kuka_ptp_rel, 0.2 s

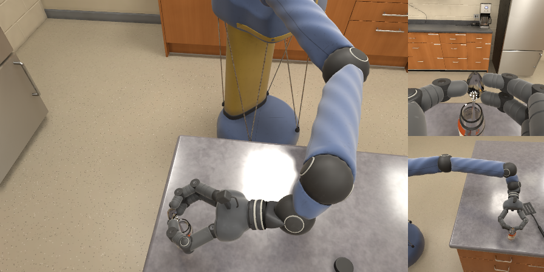R joints 80 12 74 56 67 49 60, 636 -992 128, -69 -67 -29, -69 73 -4, 19, tips 0 -23 158, 15 18 159, -15 18 160. Torso joints 607. Camera 940 -1110 758, -53 38 -76, 60 80 -2

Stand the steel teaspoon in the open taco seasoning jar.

PTP_REL {A1 -0.28, A2 -0.05, A3 0.44, A4 -0.17, A5 -0.15, A6 0.13, A7 0.41}
GRIP(15.9)
